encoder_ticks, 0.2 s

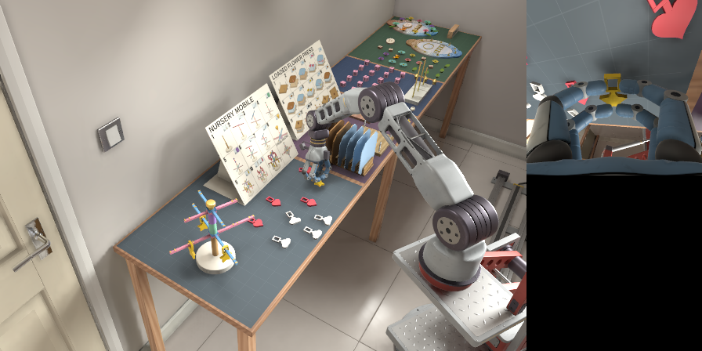R joints 87 61 73 9 61 69, 330 -623 817, 12 26 -96, -94 -29 -20, 15, tips 18 -17 130, 18 14 131, -18 9 128, -18 -10 128. Torso joints 441. Base. Camera 1164 559 2047, -34 -68 -64, -89 45 0
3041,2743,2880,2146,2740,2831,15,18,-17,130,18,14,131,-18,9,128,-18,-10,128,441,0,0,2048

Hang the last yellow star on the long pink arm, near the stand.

3037,2729,2922,2308,2745,2569,1,18,-13,128,18,9,129,-18,10,129,-18,-11,129,441,0,0,2048
